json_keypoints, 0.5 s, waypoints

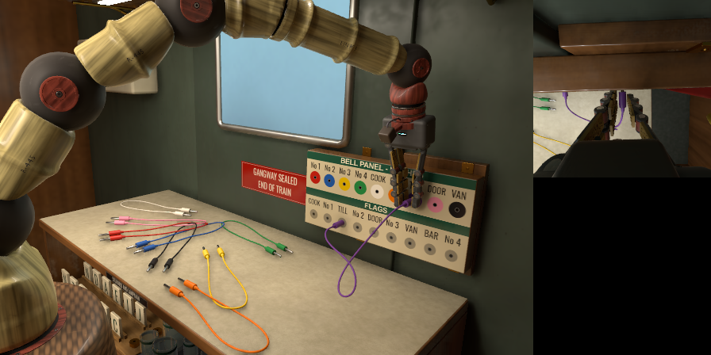R 807 -81 224, 19 7 -98, 34 -94 0, 20. Base. Camera 156 -710 486, 43 87 -25, 90 -44 1
{"arm": {"points": [784.4, -88.4, 341.5, 800.1, -61.8, 223.8, 813.7, -99.4, 223.9]}, "base": [0.0, 0.0, 0.000]}

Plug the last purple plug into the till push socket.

{"arm": {"points": [765.2, -95.4, 341.6, 780.7, -67.6, 224.0, 795.1, -107.1, 224.1]}, "base": [0.2, -0.1, 0.000]}
